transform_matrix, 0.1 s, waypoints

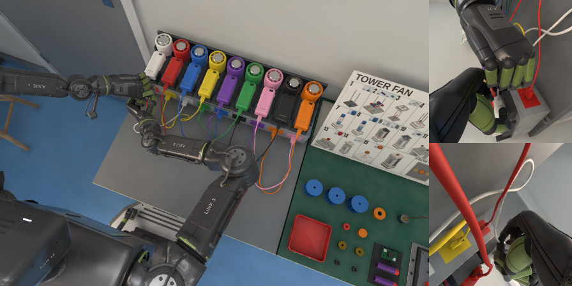R 545 103 82, 99 16 0, -14 89 -44, 0, tips 18 40 106, 19 50 108, 7 45 63, -10 43 56, -22 42 51. L 568 120 99, 79 -6 -61, 4 100 -5, 20, tips 17 -22 106, 17 -72 108, 7 -44 74, -10 -41 66, -22 -39 59. Base. Camera 174 -274 951, 30 10 -95, 34 -94 1
right matrix: 0.071 -0.143 0.987 0.545 -0.437 0.885 0.159 0.103 -0.897 -0.443 0.001 0.082; gripper: 0.000; thumb: 0.018 0.040 0.106; index: 0.019 0.050 0.108; middle: 0.007 0.045 0.063; ring: -0.010 0.043 0.056; little: -0.022 0.042 0.051
left matrix: -0.607 0.037 0.794 0.568 -0.020 0.998 -0.062 0.120 -0.794 -0.053 -0.605 0.099; gripper: 0.020; thumb: 0.017 -0.022 0.106; index: 0.017 -0.072 0.108; middle: 0.007 -0.044 0.074; ring: -0.010 -0.041 0.066; little: -0.022 -0.039 0.059
base: 0.000 0.000 0.000

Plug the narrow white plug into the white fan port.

right matrix: 0.072 -0.142 0.987 0.544 -0.440 0.884 0.160 0.103 -0.895 -0.446 0.001 0.081; thumb: 0.018 0.046 0.103; index: 0.020 0.045 0.104; little: -0.021 0.041 0.052
left matrix: -0.607 0.038 0.794 0.567 -0.010 0.998 -0.056 0.117 -0.795 -0.042 -0.605 0.098; gripper: 0.013; thumb: 0.018 -0.027 0.106; index: 0.018 -0.067 0.108; ring: -0.010 -0.041 0.065; little: -0.022 -0.039 0.060
